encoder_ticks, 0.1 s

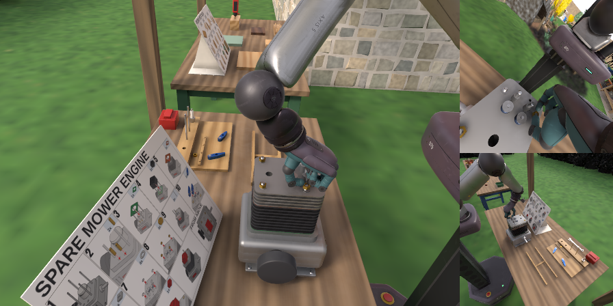R joints 35 57 52 105 144 -81 31, 377 2 219, 0 0 -100, -99 -11 0, 2, tips 17 34 106, 18 59 108, 6 44 64, -9 40 58, -22 40 52. Torso joints 785. Base. Camera 512 459 628, 3 -81 -59, -100 -6 3
2447,2700,2642,3238,3687,1127,2397,2,17,34,106,18,59,108,6,44,64,-9,40,58,-22,40,52,785,0,0,2048

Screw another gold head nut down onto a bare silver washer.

2380,2685,2660,3302,3516,1085,2214,5,17,32,106,18,61,109,6,43,64,-9,40,58,-21,40,52,785,0,0,2048
